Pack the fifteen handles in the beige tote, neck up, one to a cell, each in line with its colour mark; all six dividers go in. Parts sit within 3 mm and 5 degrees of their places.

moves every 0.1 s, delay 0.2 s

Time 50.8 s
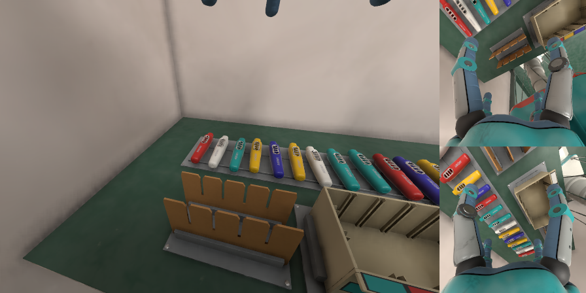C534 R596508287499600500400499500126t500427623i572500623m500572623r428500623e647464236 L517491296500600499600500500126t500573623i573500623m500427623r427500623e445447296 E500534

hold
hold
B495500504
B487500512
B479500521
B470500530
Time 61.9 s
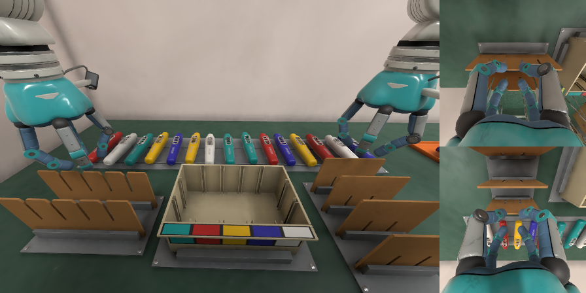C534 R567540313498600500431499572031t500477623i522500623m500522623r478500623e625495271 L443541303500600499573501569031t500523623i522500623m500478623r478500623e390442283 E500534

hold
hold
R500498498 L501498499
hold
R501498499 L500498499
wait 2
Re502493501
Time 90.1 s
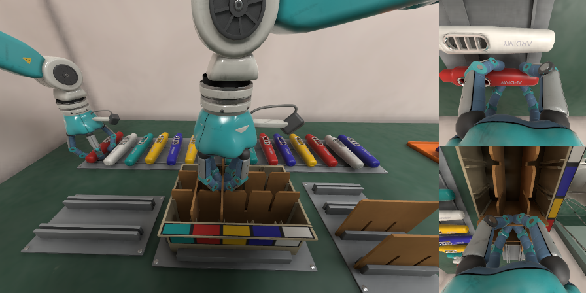C534 R501547296496600498428496430004t500491623i508500623m500509623r492500623e573477299 L411568346501600500569500428035t500524622i527500622m500475623r477500622e391473289 E500534

R509477498500506500500t500486500i515500500m500515500r484500500 Li476501489m505522490r519502491
R526477496500517500500t500489500m500512500 Li476501489m505522490r519502492
R541485494500527499500t500493500i508500500m500508500r492500500 Li476501489m505522490r519502492
R546493493499531498500i503500500 Li476501489m505522490r519502492
R547498493499532498500m500500501 Lt501484493i476501489m505522490r519502491
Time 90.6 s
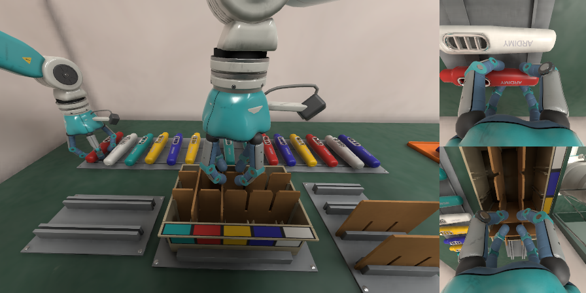C534 R506540295497600498421496439028t500479623i520500623m500520622r479500623e579473299 L411568346501600500569500428035t500524622i527500622m500475623r477500622e392473289 E500534

R546499493499533499500e543495486 Lt501484493i476501489m505522490r519502491
R546500493500533499500 Lt501484493i476501489m505522490r519502491
R545500493500533499500 Li476501488m505522490r519502491
R545499493500533499500 Li476501488m505522490r519502491
R546499493500533500500 Li476501488m505522490r519502491
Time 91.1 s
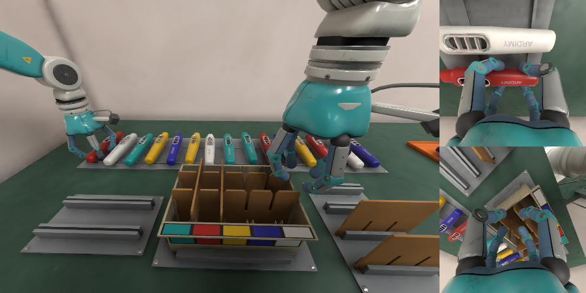C534 R534539292498600498400498502032t500477623i523500623m500523623r477500623e608470290 L411568346501600500569500428035t500523622i527500622m500475623r477500622e391473289 E500534

R546500492501532500500 Li477501489m505522490r519502491
R546500492501531500500 Li477501489m505522490r519502491
R542499494501529500500 Li477501489m505522490r519502491
R533499495500522500500 Li477501489m505522490r519502491
R521499496500514500500 Li477501489m505522490r519502491
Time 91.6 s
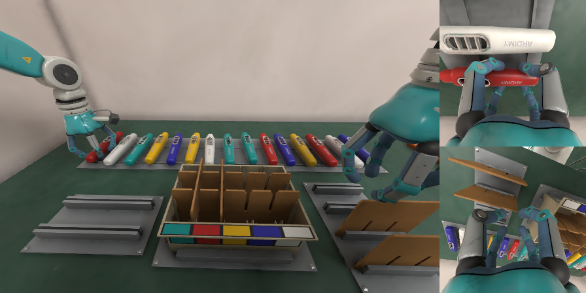C534 R559539288498600499419499559032t500477623i523500623m500522623r477500623e630467272 L411568346501600500569500428035t500523622i527500622m500475623r477500622e391473289 E500534

R510499498500506500500 Li477501489m505522490r519502491
Lt501484493i477501489m505522490r519502491
Lt501484493i477501489m505522490r519502491
Lt501484493i477501489m505522490r519502491
Li477501489m505522490r519502491
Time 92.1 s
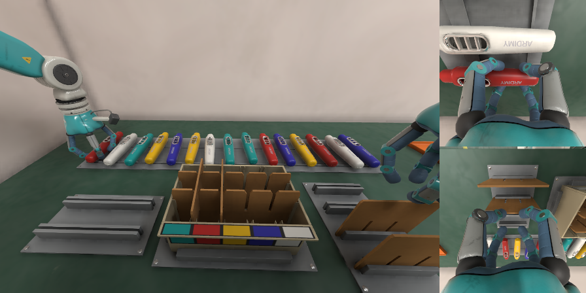C534 R566540287497600500431498572032t500477623i523500623m500522623r477500623e634466266 L411568346501600500569500428035t500523622i527500622m500475623r477500622e391473289 E500534

R500499499t500502500i498500500m500497500r501500500 Li477501489m505522490r519502491
R500506499t500504500i495500500m500495500r504500500 Li477501489m505522490r519502491
R499515499t500504500m500495500 Li477501489m505522490r519502491
R499519499t500504500i495500500m500495500r504500500 Li477501489m505522490r519502491
R500518499t500504500i495500500m500495500r504500500 Li477501489m505522490r519502491
R501511498t500504500i495500500m500495500r504500500 Li477501489m505522490r519502491
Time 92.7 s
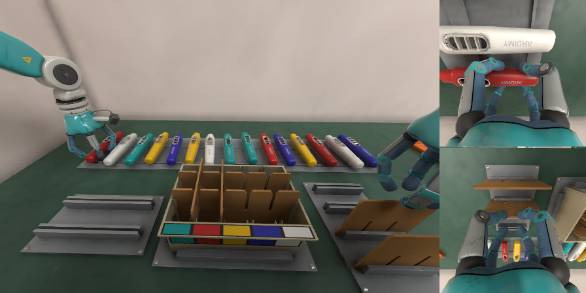C534 R566544287497600500431499572024t500481623i519500623m500518623r480500623e633468267 L411568346501600500569500428035t500523622i527500622m500475623r477500622e391473289 E500534

R500503499t500504500i495500500m500494500r504500500e500500501 Li477501489m505522490r519502491
Rt500504500i495500500m500494500r504500500e500498501 Li477501489m505522490r519502491
Rt500504500i495500500m500494499r504500500 Li477501489m505522490r519502491
Rt500504500i495500500m500494499r504500500 Li477501489m505522490r519502491
Rt500504500i495500500m500494500r505500500 Li477501489m505522490r519502491
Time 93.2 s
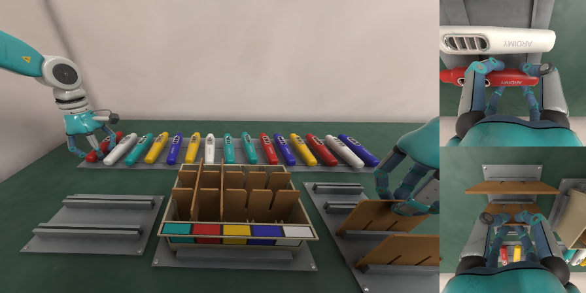C534 R566548287497600500431498572011t500487623i513500623m500511624r485500623e633471268 L411568346501600500569500428035t500523622i527500622m500475623r477500622e391473289 E500534

Rt500505500i500500499m500500499r505500500 Li477501489m505522490r519502491
Rt500499500i500500499m500500499r505500500 Li477501489m505522490r519502491
Rr505500500 Li477501489m505522490r519502491
R500489499t500506497i491500496m500490495r506500496 Li477501489m505522490r519502491
R500476499t500513493i482500491m500482490r514500491 Li477501489m505522490r519502491
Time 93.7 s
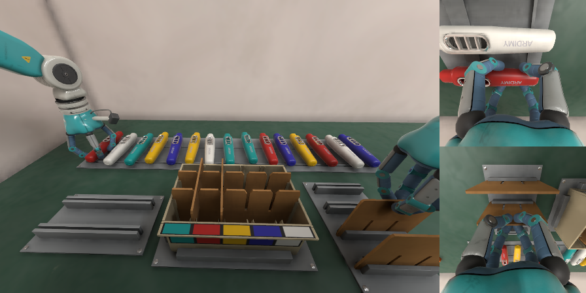C534 R566548287497600500431498572007t500489624i511500623m500510624r490500624e633471268 L411568346501600500569500428035t500523622i527500622m500475623r477500622e391473289 E500534

R497460500500498500500t500519489i475500484m500475483r521500484 Li477501489m505522490r519502491
R492447501500495500500 Li477501489m505522490r519502491
R480447503500486500500m500476484r521500485 Li477501489m505522490r519502491
R468456504500476500500e478481524 Li477501489m505522490r519502491
R462471505500470500500e470488531 Li477501489m505522490r519502491
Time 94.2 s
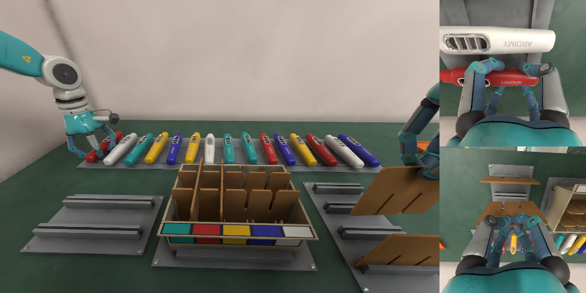C534 R564529288498600500427498568001t500492622i508500623m500507623r492500622e633462267 L411568346501600500569500428035t500523622i527500622m500475623r477500622e391473289 E500534

R460485506500468500500 Li477501489m505522490r519502491
R461494505500468501500 Li477501489m505522490r519502491
R462497505500469501500 Lt501484493i477501490m505522490r519502492
R462499505500469500500 Lt501484493i477501490m505522490r519502492
R462499505501468500500 Li477501489m505522490r519502491
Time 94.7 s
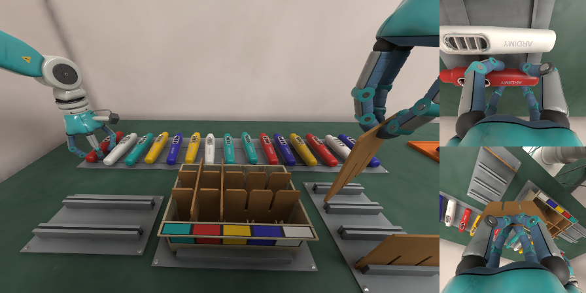C534 R541519291497600499401497511001t500492622i508500623m500507623r492500622e614458285 L411568346501600500569500428035t500523622i527500622m500475623r477500622e391473289 E500534

R462499505501468500500 Li476501489m505522490r519502491
R462499505500468500500 Li476501489m505522490r519502491
R461499505500469501500 Li476501489m505522490r519502491
R462498505500471501500 Li477501489m505522490r519501491
R470499503501476500500 Li477501489m505522490r519501491
